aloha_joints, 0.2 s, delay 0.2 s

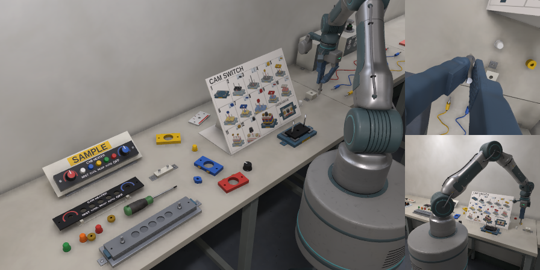R joints 34 39 91 0 49 47, 532 -340 143, 1 -1 -100, 99 16 1, 6. Torso joints 169. Base. Camera -496 857 956, 69 -41 -59, -51 -86 0
[0.595, 0.685, 1.582, -0.002, 0.860, 0.820, 0.07, 0.169, 0.000, 0.000, 0.000]

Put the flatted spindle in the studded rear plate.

[0.532, 0.503, 1.979, -0.004, 0.652, 0.880, 0.01, 0.169, 0.000, 0.000, 0.000]
